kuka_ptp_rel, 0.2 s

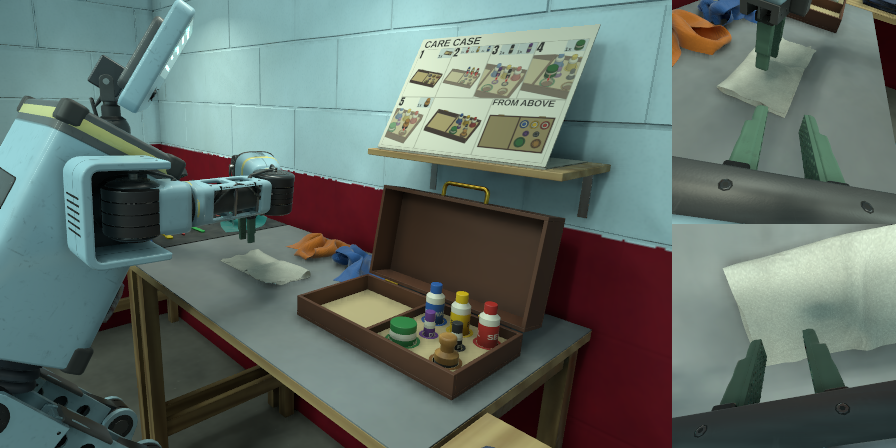R joints 118 -4 -86 71 -94 93 75, 514 91 75, 0 1 -100, -2 -100 -1, 35. L joints 115 84 -99 117 -26 42 -87, 445 249 115, 20 -91 -38, -98 -21 -2, 31. Torso joints 349. Base. Camera -225 -1090 477, 66 71 -25, 74 -68 3

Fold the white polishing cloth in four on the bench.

R: PTP_REL {A1 -0.28, A2 -1.42, A3 -0.46, A4 -1.76, A5 -0.21, A6 -0.04, A7 -0.31}
R: GRIP(38.5)
L: PTP_REL {A1 -0.02, A2 0.01, A3 0.00, A4 -0.04, A5 0.05, A6 0.04, A7 -0.07}
